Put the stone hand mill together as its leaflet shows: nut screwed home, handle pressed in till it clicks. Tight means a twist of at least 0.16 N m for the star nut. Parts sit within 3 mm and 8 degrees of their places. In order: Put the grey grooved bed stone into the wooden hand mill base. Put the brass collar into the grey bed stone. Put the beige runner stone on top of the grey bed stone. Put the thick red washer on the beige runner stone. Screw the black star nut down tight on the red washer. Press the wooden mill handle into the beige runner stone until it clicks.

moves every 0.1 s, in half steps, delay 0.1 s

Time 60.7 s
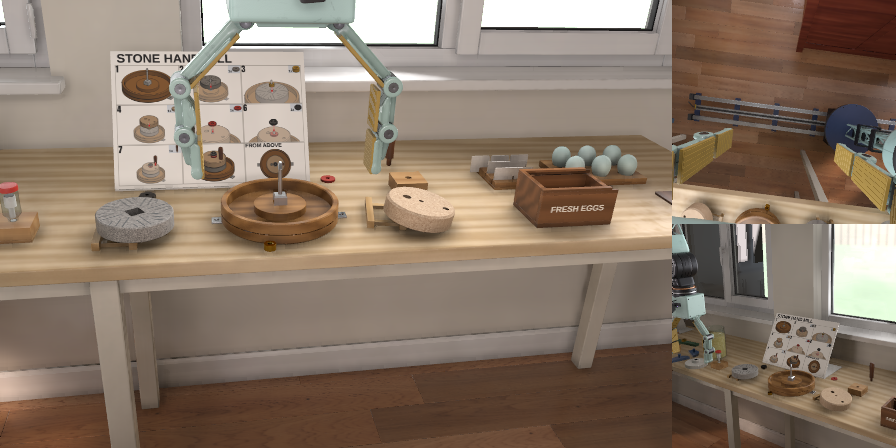C526 R490570420500600500402500482176e416393419

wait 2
R497500499 B500499500
R494500500 B500498500
R493500498 B500496500
R491500499 B500495500
R489500498 B500494500
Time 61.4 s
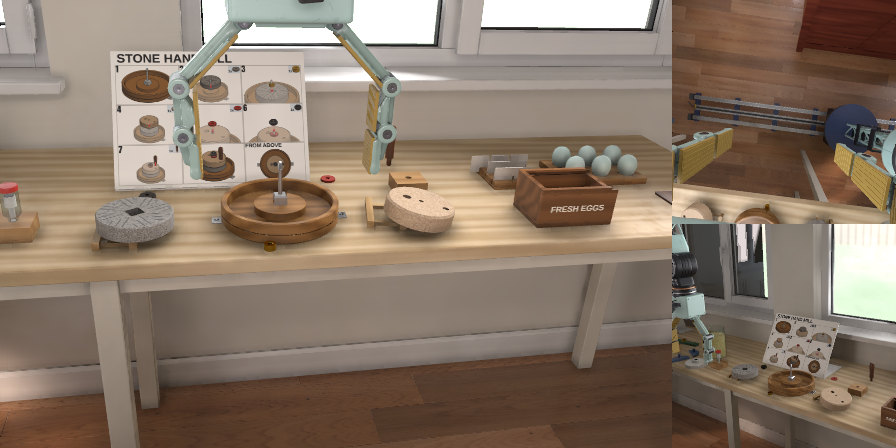C526 R490570420500600500402500482176e417393419

R487500498 B500493500
R484500497 B500492500
R484500497 B500491500
R480500497 B500490500
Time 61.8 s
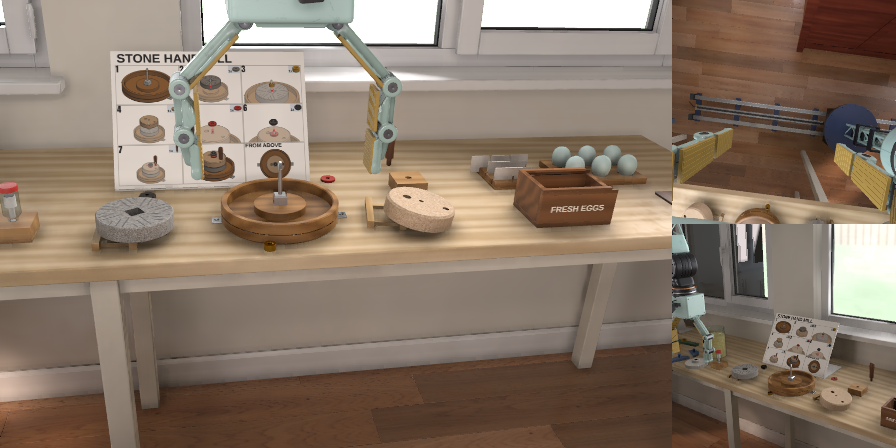C526 R490570420500600500402500482176e418392419

R479500495 B500489500
R477500495 B500488500
R475500496 B500487500
R473500495 B500487500
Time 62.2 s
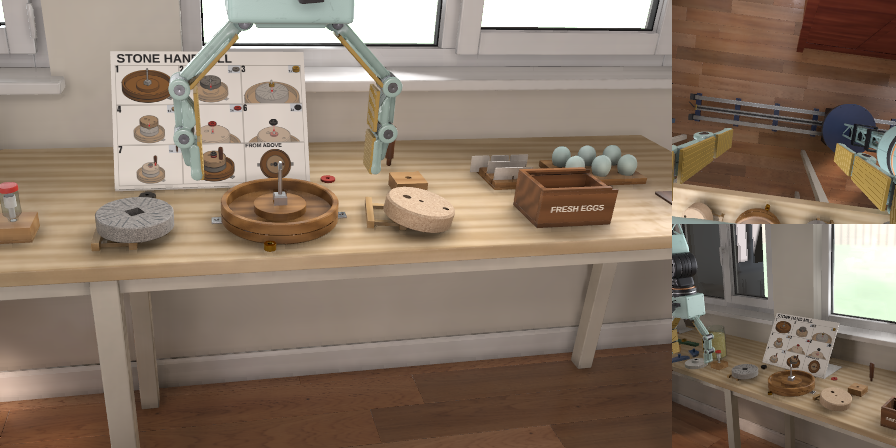C526 R490570420500600500402500482176e420390420

R472500493 B500486500
R470500494 B500485500
R471500496 B501484500
R468500494 B501484500
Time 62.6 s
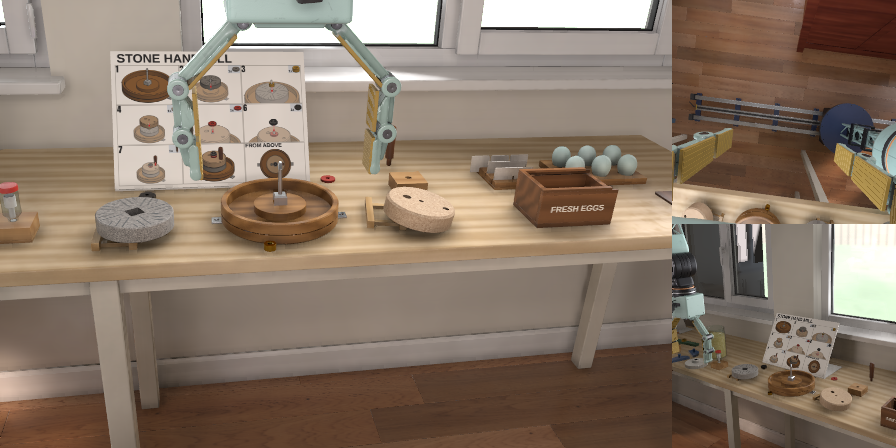C526 R490570420501600500402501482176e423388420

R468498494 B500484500
R468500492 B500484500
R468500494 B500483500
R466500495 B500482500
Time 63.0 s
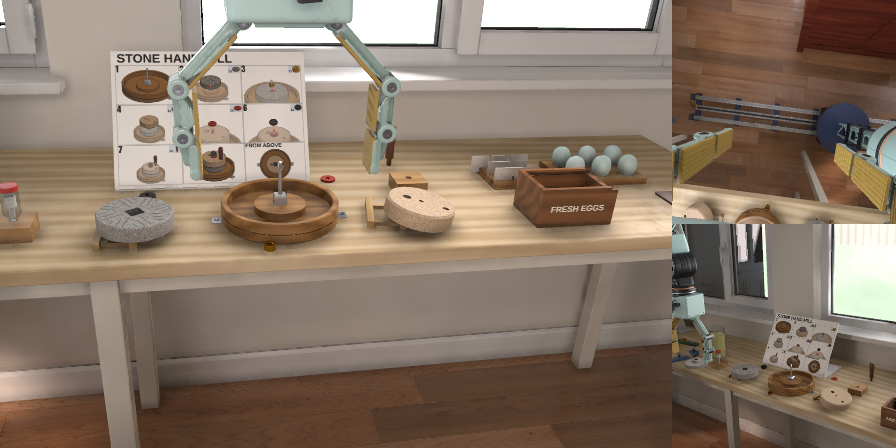C526 R490570420501600500402501482176e426386421

R466500493 B500482500
R466500495 B500483500
R466500493 B500483500
R466500493 B500483500
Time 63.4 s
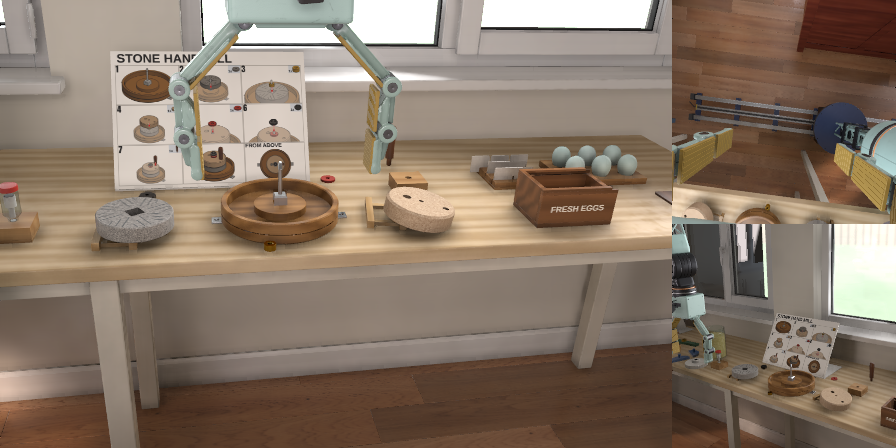C526 R490570420501600500402501482176e430384421

R466500495 B500482500
R468500494 B500483500
R468500494 B500483500
R468500494 B500484500
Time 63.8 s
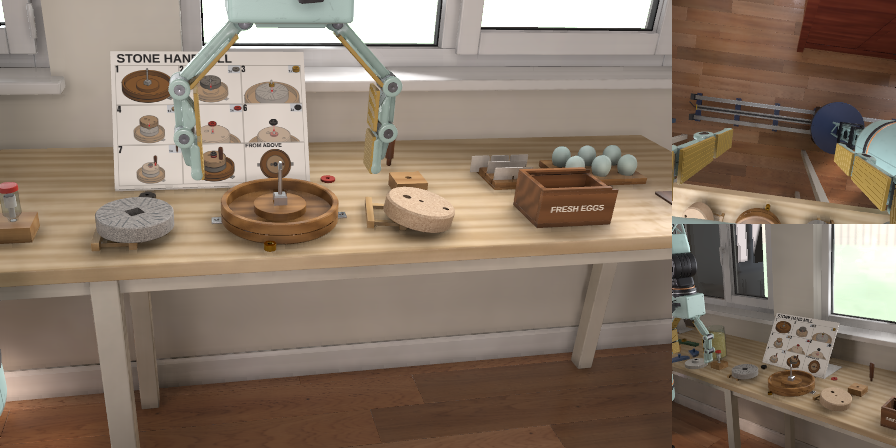C526 R490570420501600500402501482176e433382422

R468500494 B500484500
R470500494 B500485500
R473500495 B501485500
R473500495 B501486500
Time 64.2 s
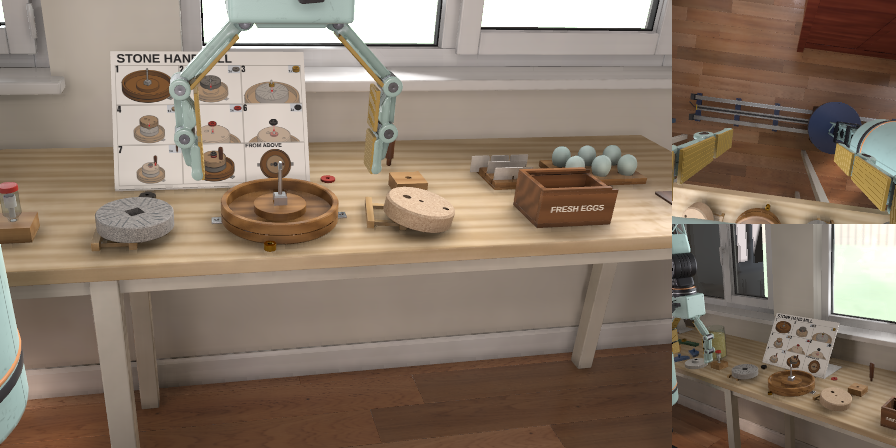C526 R490570420500600500402501482176e436381423

R475500496 B500487500
R476500494 B499488500
R478500497 B500489500
R480500497 B501489500
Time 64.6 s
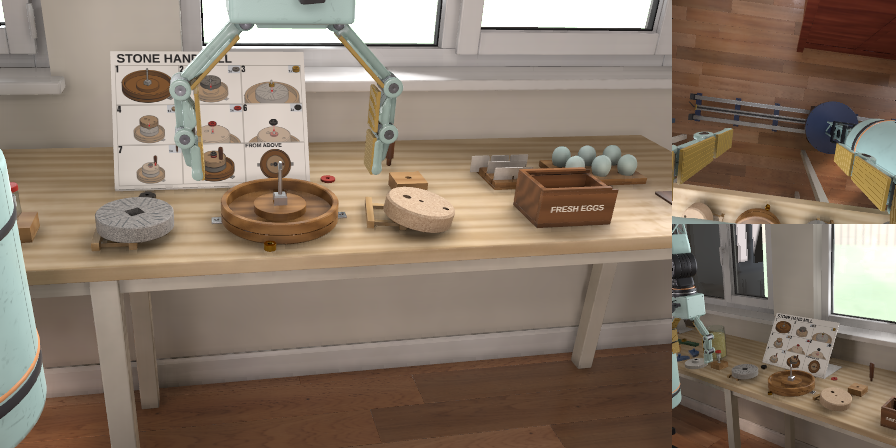C526 R490570420500600500402500482176e439379423

R480500497 B500490500
R483500495 B500492500
R486500496 B500493500
R487498500 B500494500
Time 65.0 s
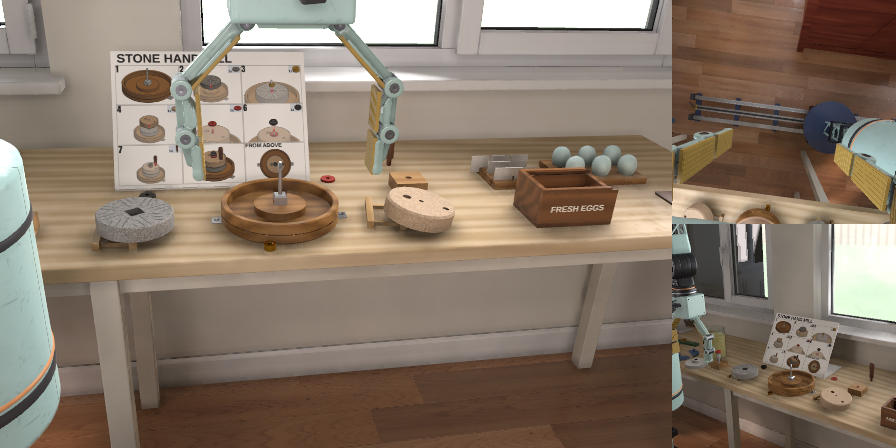C526 R490570420500600500402500482176e440379423

R490500497 B500494500
R492500501 B500496500
R495500498 B500497500
hold
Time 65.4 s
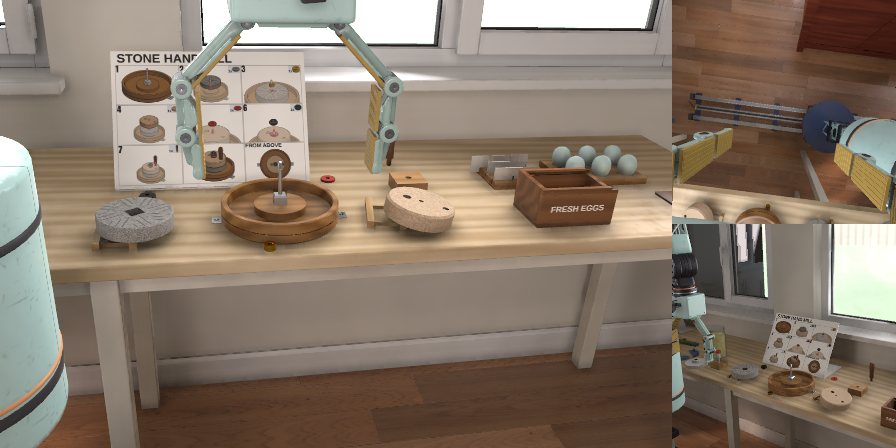C526 R490570420500600500402500482176e441378424

R498500501
hold
hold
hold
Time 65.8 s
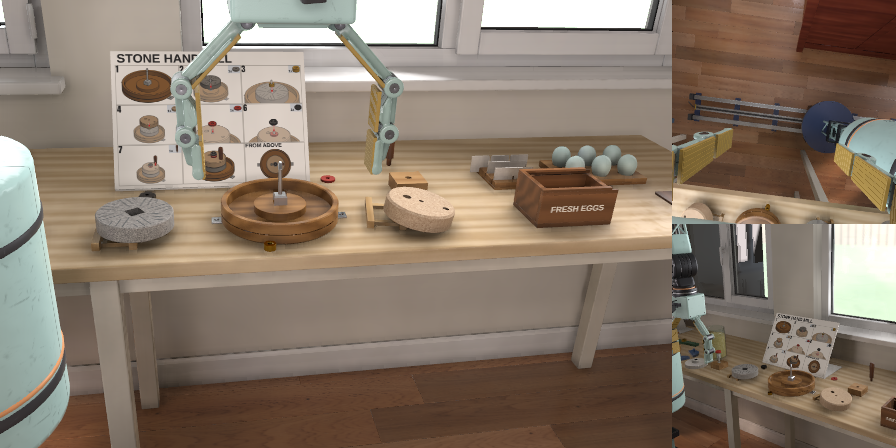C526 R490570420500600500402500482176e441378424

R500498511
R499496526
R495492546
R495490563
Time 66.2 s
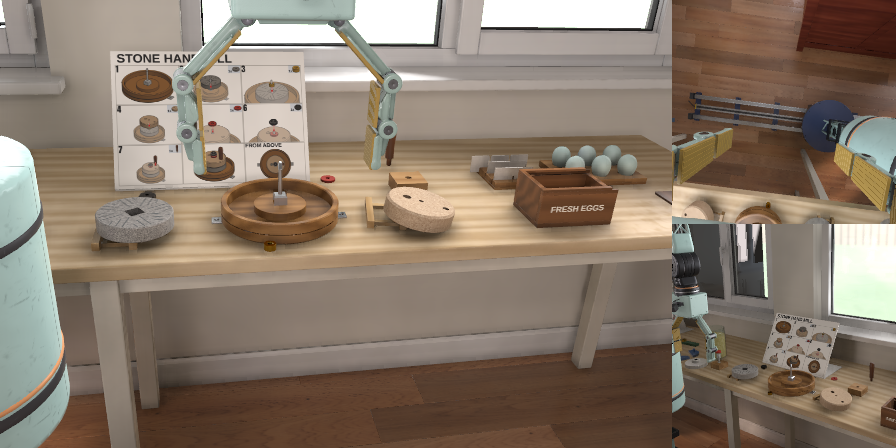C526 R490569426500600500402500482176e440378427

R494486585
R493484600
R492482609
R491482612
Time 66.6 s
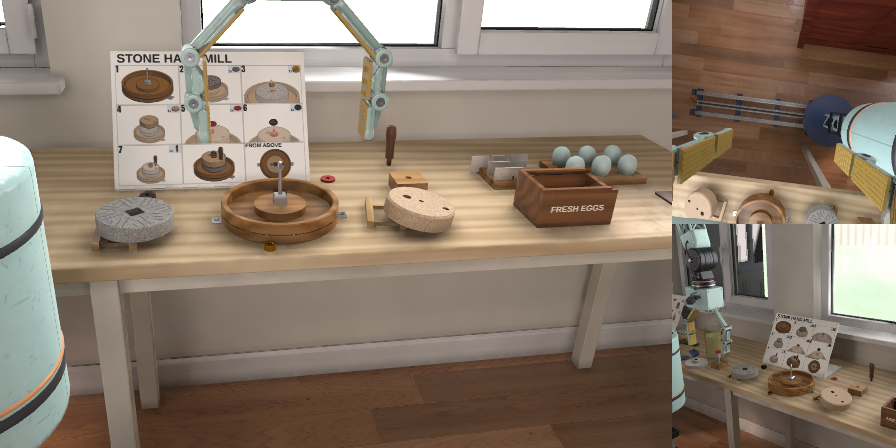C526 R488566445500600497402500482176e435376438

R491484612
R491484612
R491482612
R492482613
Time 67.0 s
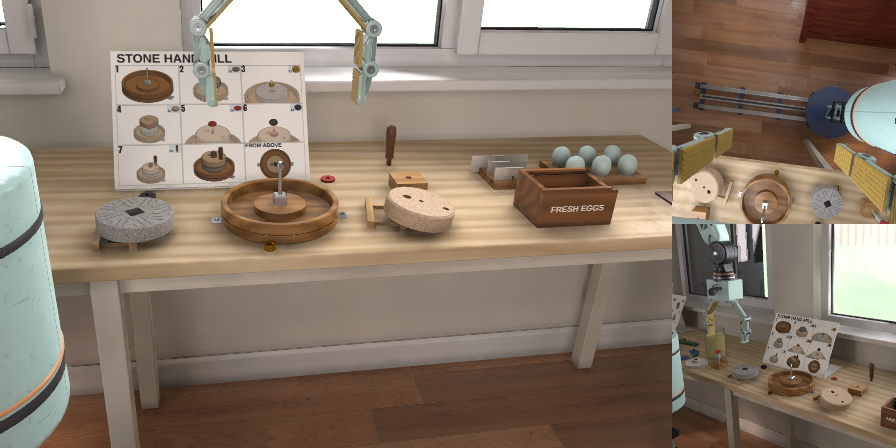C526 R487562469501600497402500482176e431376448

R492484613
R491484612
R491482612
R491482612
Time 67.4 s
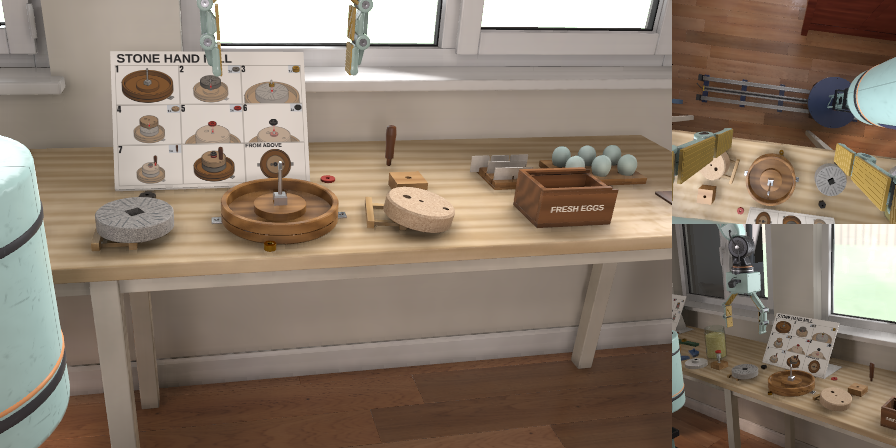C526 R485558492501600497402500482176e428376458

R491484612
R491484612
R491482612
R494482613
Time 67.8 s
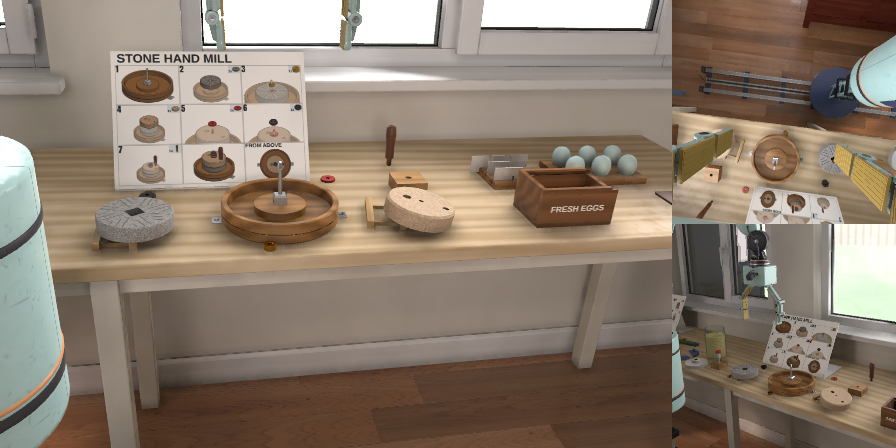C526 R483554516501600497402500482176e426378468

R494482613
R493484611
R493486605
R493486594
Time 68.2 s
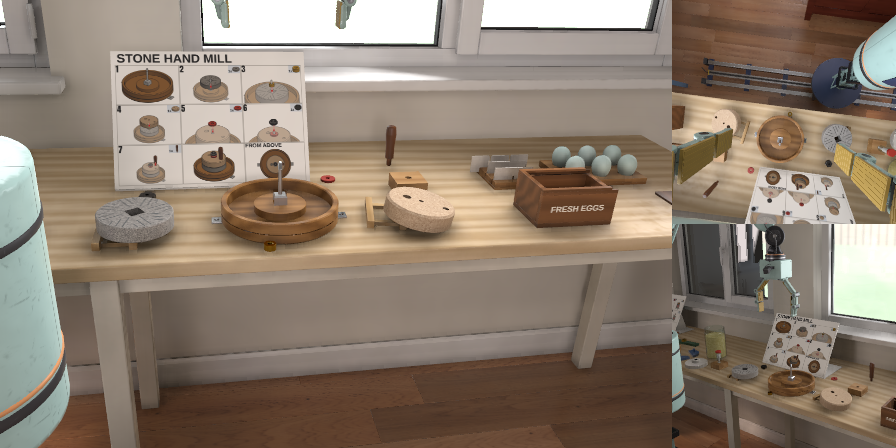C526 R481551539501600498402500482176e426381479

R493488577
R496492559
R498494541
R500496530
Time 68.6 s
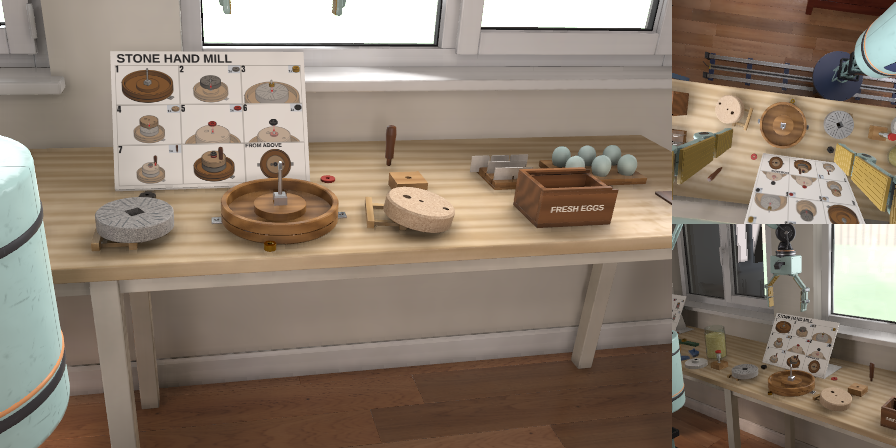C526 R480549552500600498402500482176e426384485

R499498515
R499500504
hold
hold
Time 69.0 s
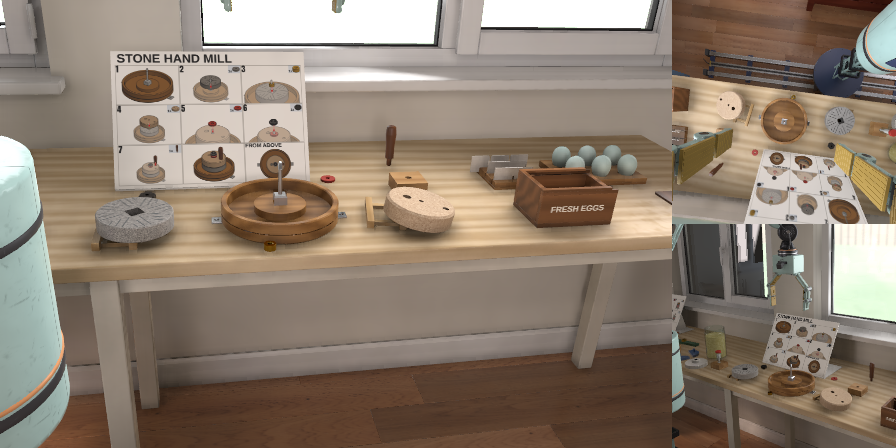C526 R480548554500600499402500482176e426384485

hold
R500506500
R500514500e500514500
R500526500e499528498
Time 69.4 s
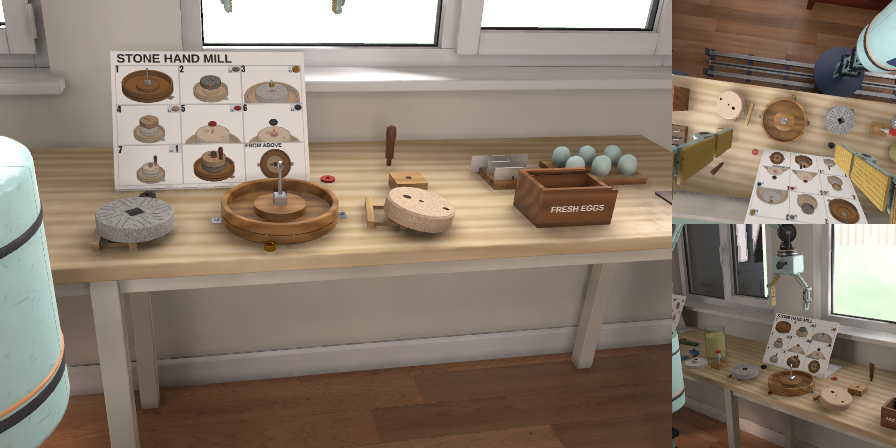C526 R480550554500600500402500482176e426385486

R500536500e499538496
R500542500e500542500
R500552500e503546503
R500554500e504546505
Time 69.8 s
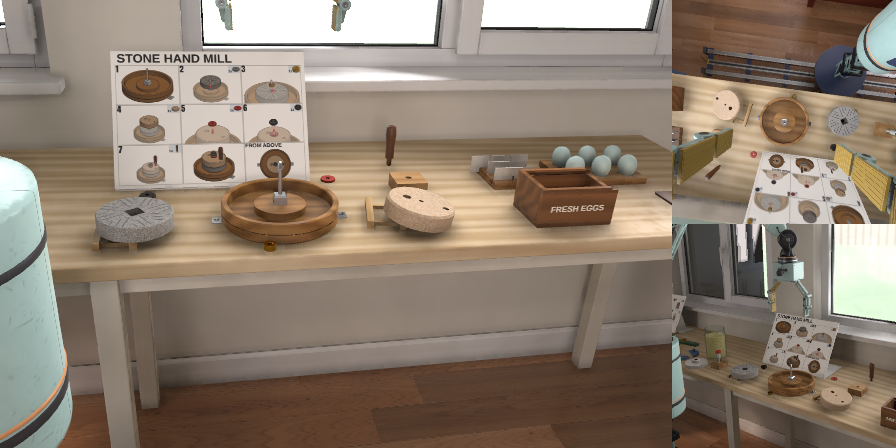C526 R480559554500600500402500482176e426394486

R500548500e501544502
R500540500e499542498
R500540500e499542498
R500544500e500542500
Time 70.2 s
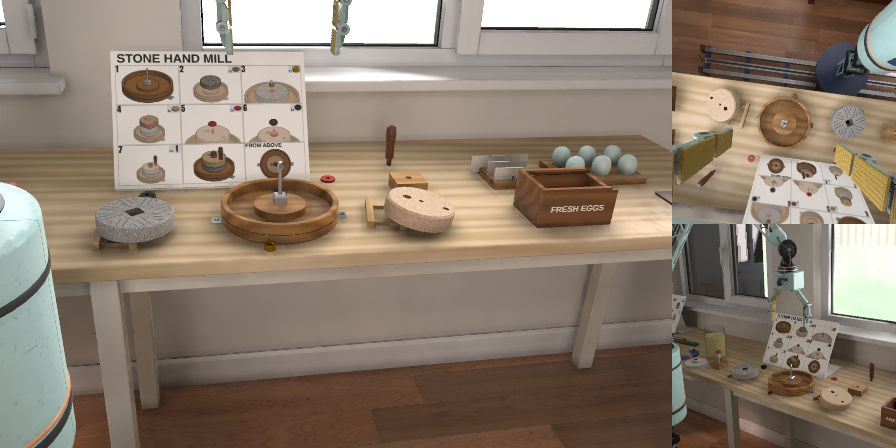C526 R480569554500600500402500482176e427403486

R500542500e499540498
R500540500e499540498
R500540500e499540498
R500542500e500542500
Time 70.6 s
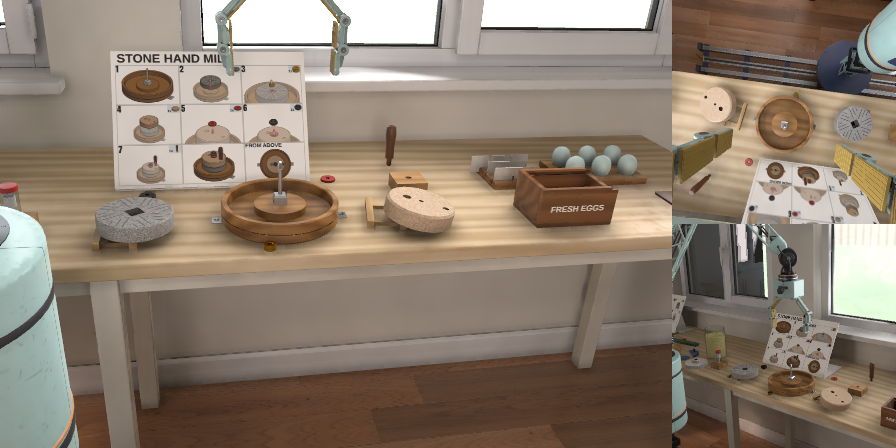C526 R480578554500600500402500482176e427412486

R500542500e500542500
R500540500e499542498
R500540500e499542498
R500544500e500542500
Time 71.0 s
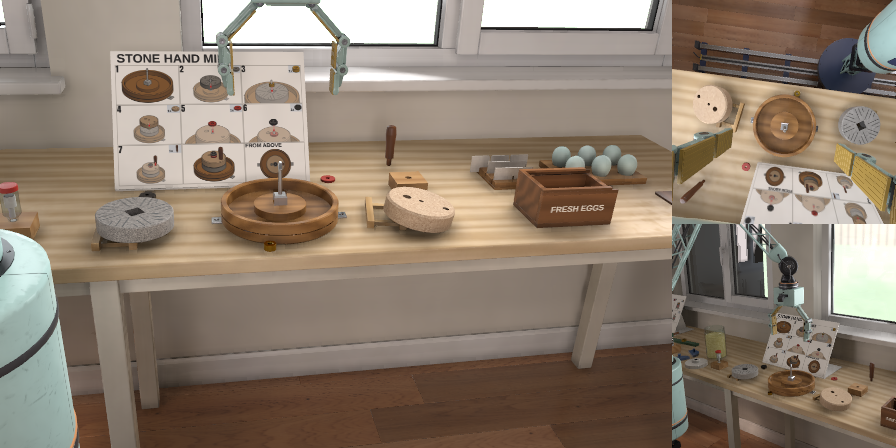C526 R480587554500600500402500482176e427421486

R500544500e500542500
R500542500e499542498
R500540500e499542498
R500542500e499542498
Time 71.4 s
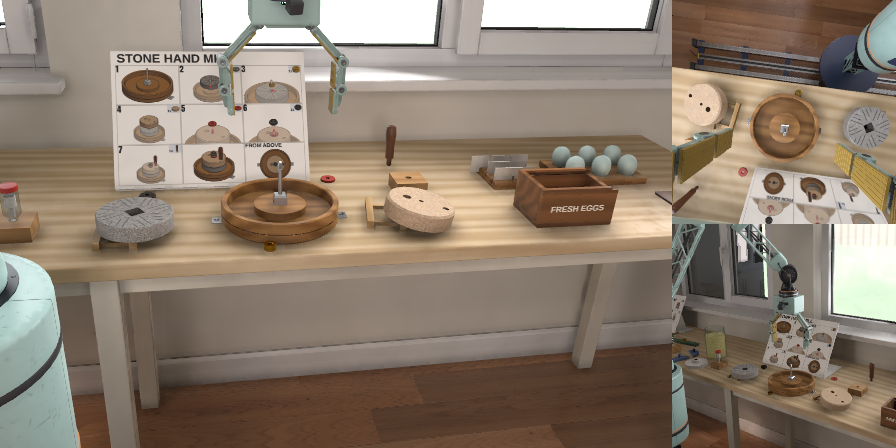C526 R480596554500600500402500482176e427430486

R500542500e499542498
R500536500e496540495
R500524500e495532493
R500514500e496520495
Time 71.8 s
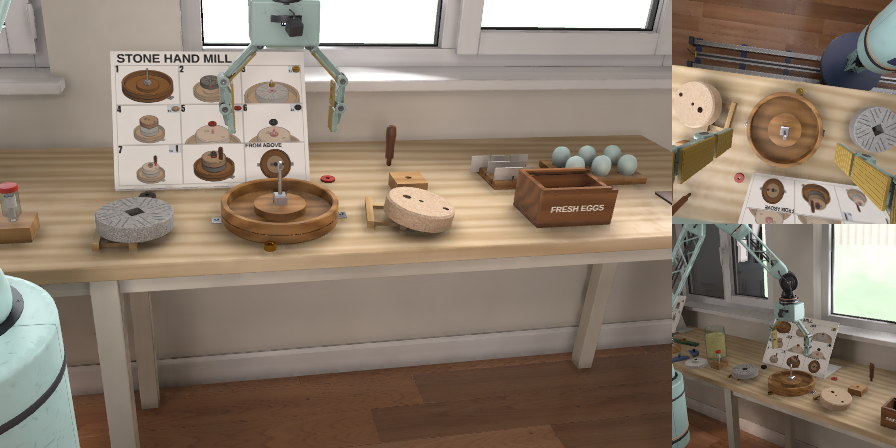C526 R480603554500600500402500482176e426439485

R500506500
hold
hold
hold
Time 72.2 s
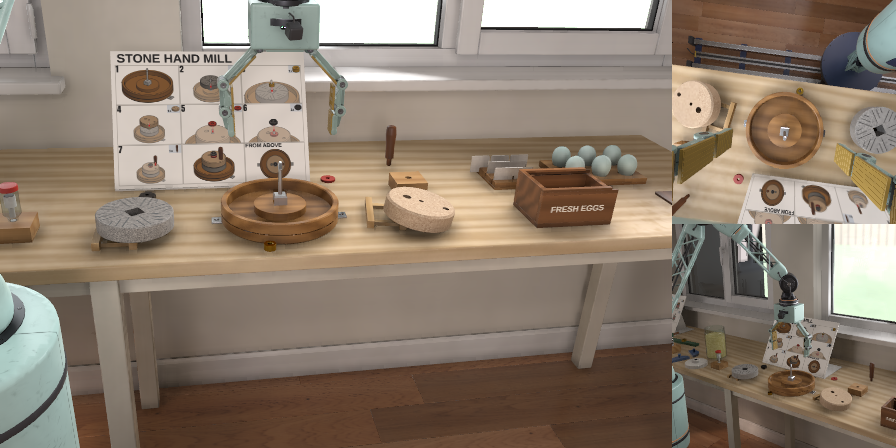C526 R480604554500600500402500482176e426439485

hold
R490504497
R476508494
R455514488
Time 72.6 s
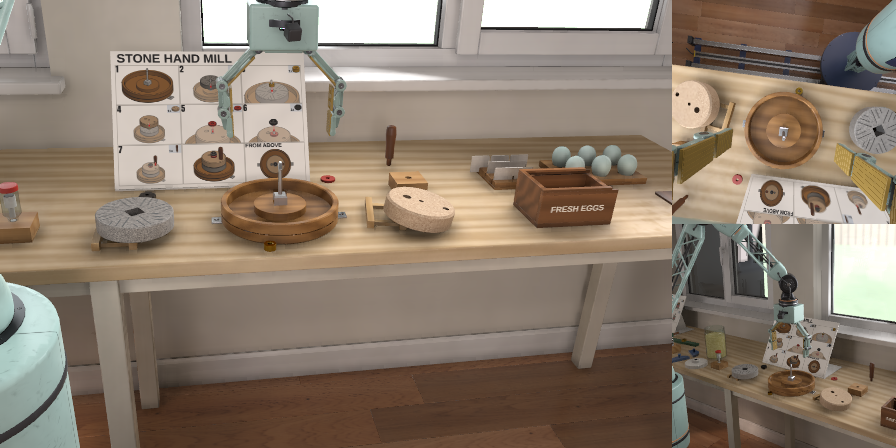C526 R477605553500600500402500482176e425439485

R436520480
R417526475
R403530471
R396534469
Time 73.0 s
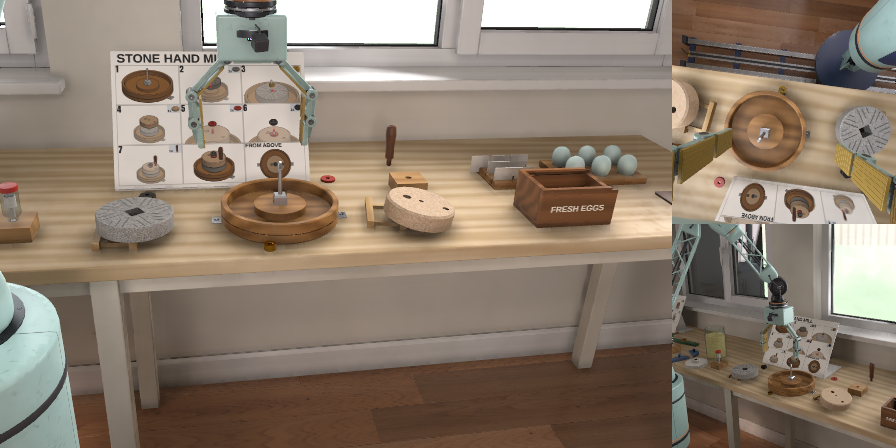C526 R461610548501600500402501482176e417436483

R395534467
R395532467
R395532467
R396534469
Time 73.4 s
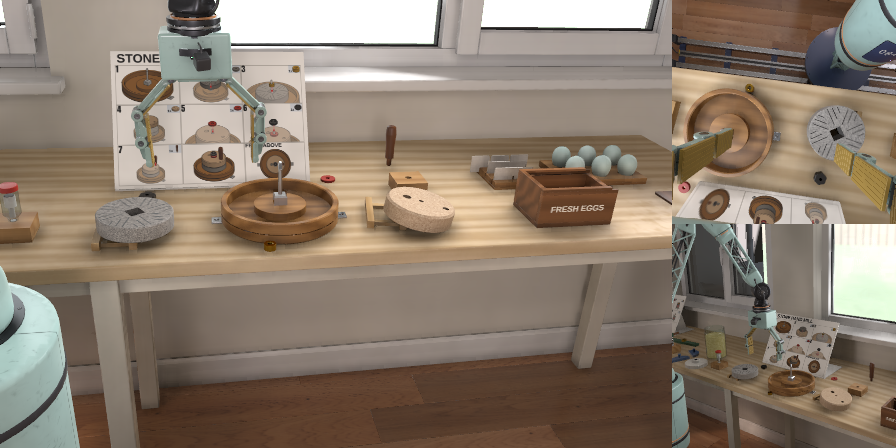C526 R438617541502600500402502482176e408434483

R397534469
R407532472
R421530475
R443528482
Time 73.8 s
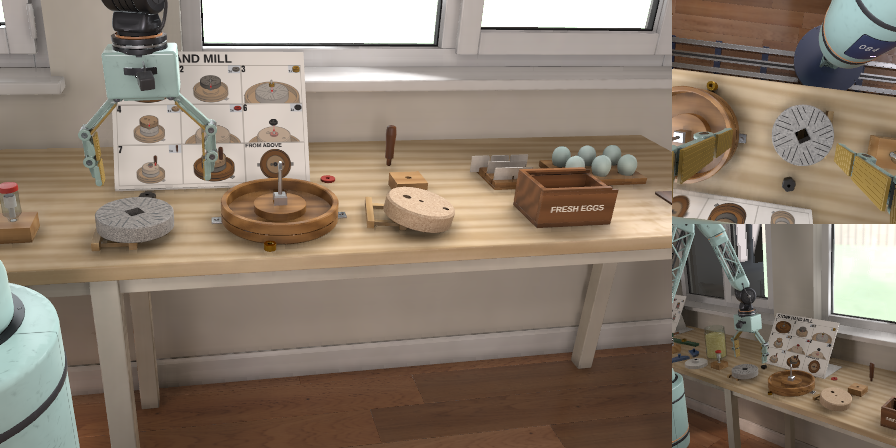C526 R419624535503600500402503482176e400434485

R460528489
R478524493
R490520497
R497514499
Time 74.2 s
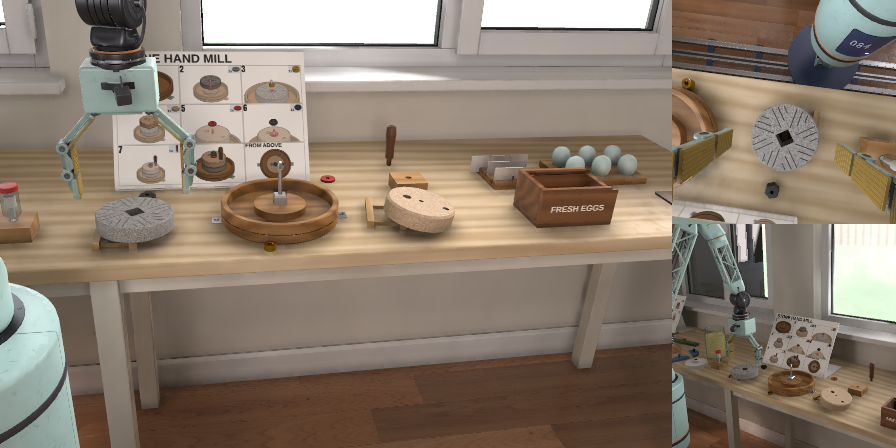C526 R413629533501600500402501482176e399436490

R499510503
hold
hold
hold
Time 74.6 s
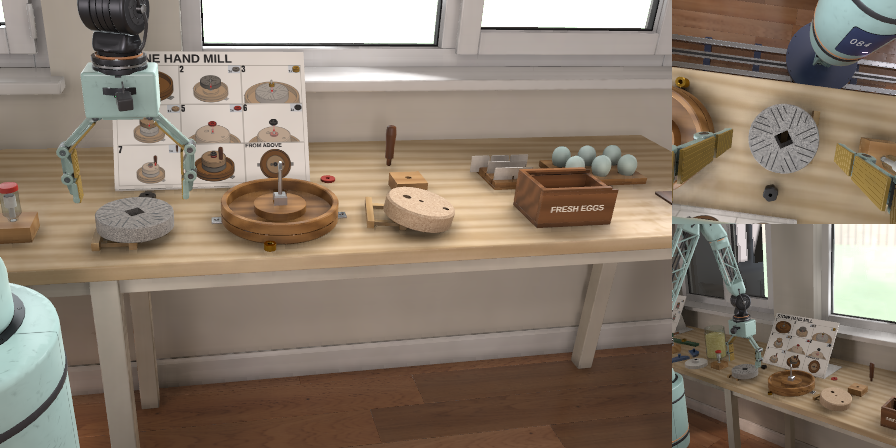C526 R413630533500600500402500482176e400436491

R500506500
R500516500
R500528500
R502538499
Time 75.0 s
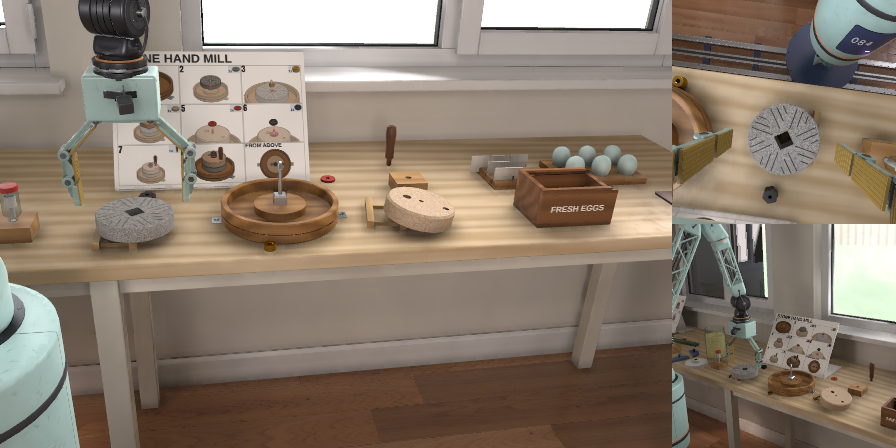C526 R413634533500600500402500482176e401438495

R502536499
R502528499
R500516500
R500510500
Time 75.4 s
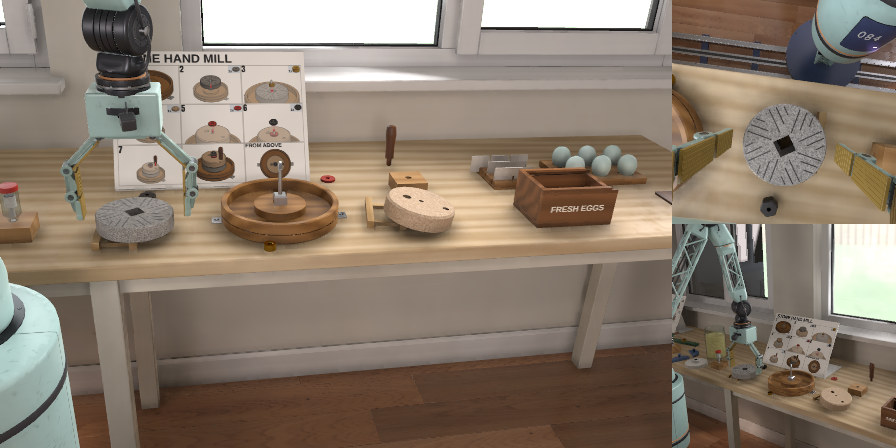C526 R413640533500600500402500482176e404442502

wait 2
R500500500
R500500500500500500460
R500500500500500500460
R500500500500500500460
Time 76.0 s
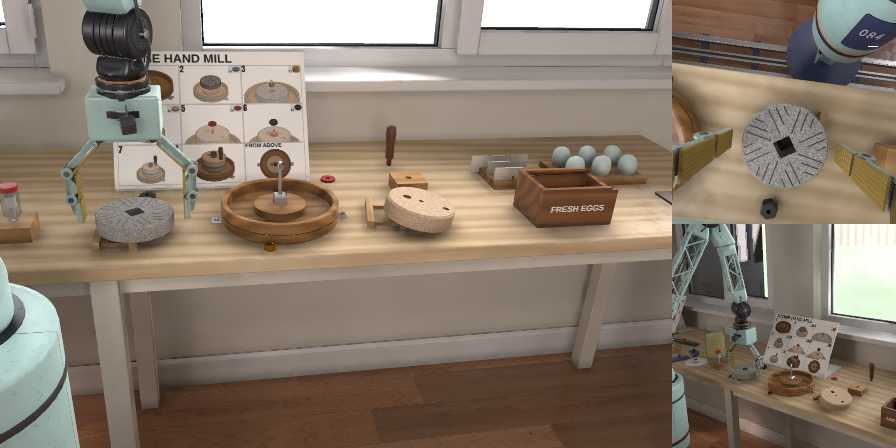C526 R413640533500600500402500482176e404442502

hold
R500500500500500500460
R500500500500500500460
R500500500500500500460
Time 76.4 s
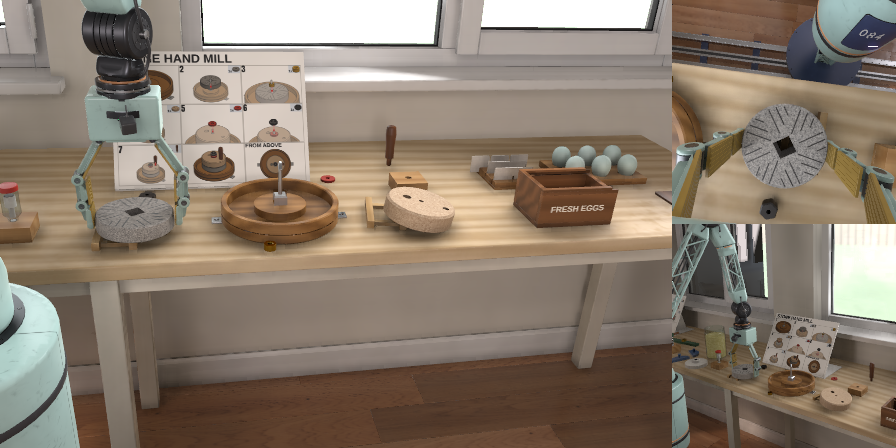C526 R413640533500600500402500482139e404442502

R500500500500500500490
R500500500500500500490
R500500500500500500490
hold
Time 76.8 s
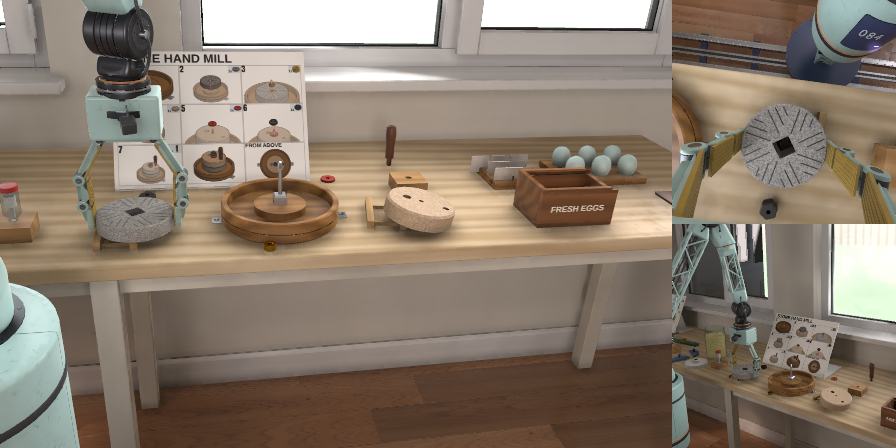C526 R413640533499600500402499482139e404442502

hold
hold
hold
R501490502
R505476502
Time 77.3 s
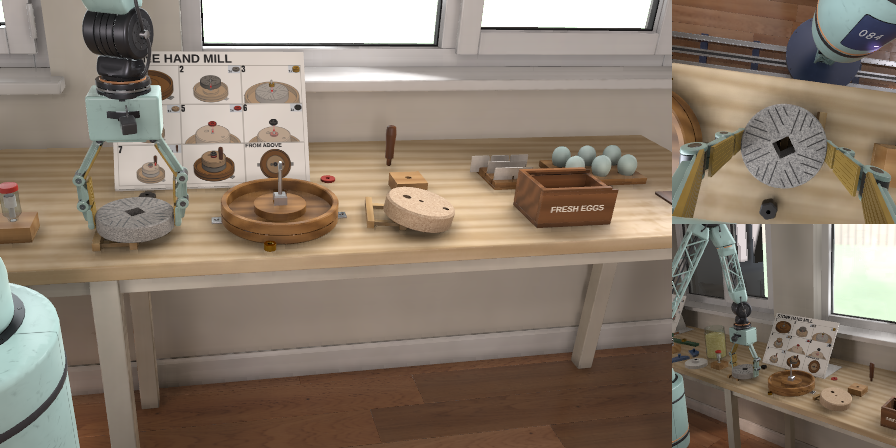C526 R413640533500600500402500482139e404442502

R515452505500504500500
R531434510502508499500
R555418518502514499500
R575422526502520499500
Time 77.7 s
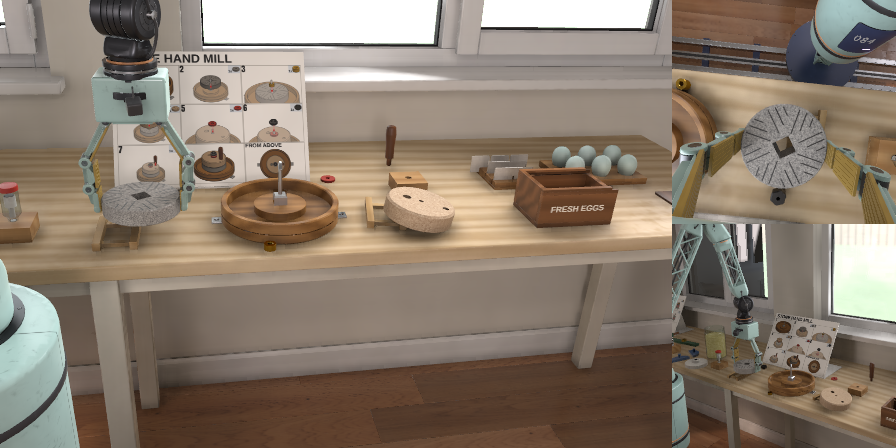C526 R420629535499600500401499488139e404436490

R592434531501522497500
R599448535501524496500
R604454535501526496500
R606460536501526496500
